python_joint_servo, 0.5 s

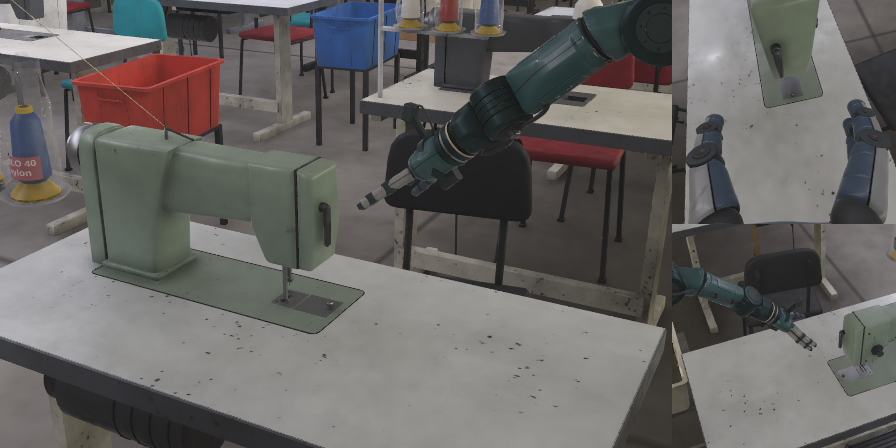R joints -105 104 72 60 109 -5 -10, 618 127 237, 73 -8 -68, -16 -98 -6, 106, tips 0 -64 122, 10 63 123, -10 63 123. Torso joints 815. Camera 90 1220 685, 46 -80 -38, -87 -49 -1
arm.servo_j([-1.826, 1.811, 1.250, 1.039, 1.911, -0.093, -0.174])
arm.gripper.move(0.106)
arm.move_thumb(0.000, -0.064, 0.122)
arm.move_index(0.010, 0.063, 0.123)
arm.move_middle(-0.010, 0.063, 0.123)
torso.move(0.815)

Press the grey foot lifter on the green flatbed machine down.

finish()
